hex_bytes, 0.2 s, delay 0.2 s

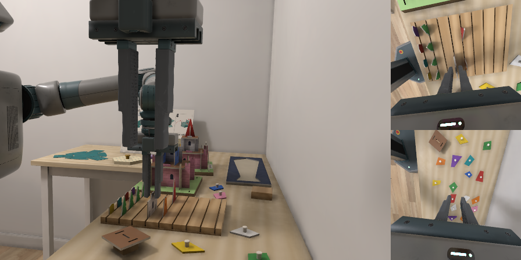R -61 52 370, 0 100 0, 98 0 -21, 30. L -110 263 794, 0 100 0, 99 0 -17, 18. Base. Camera 340, 0 11 99, 100 -3 0

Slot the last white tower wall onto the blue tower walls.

800800800800800800C3D800800800800800800DBD800800800
